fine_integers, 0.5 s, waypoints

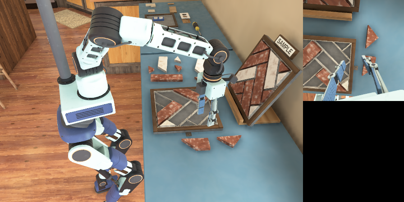R 422 -331 948, 0 1 -100, 6 -100 -1, 62. Base. Camera 2 -933 1609, 24 74 -63, 94 -33 -3
42173,-33065,94763,-31295,-873,19,6222,0,0,0

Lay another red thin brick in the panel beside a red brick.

48640,-42170,93158,-31147,3968,-38,6222,-2,5,-1
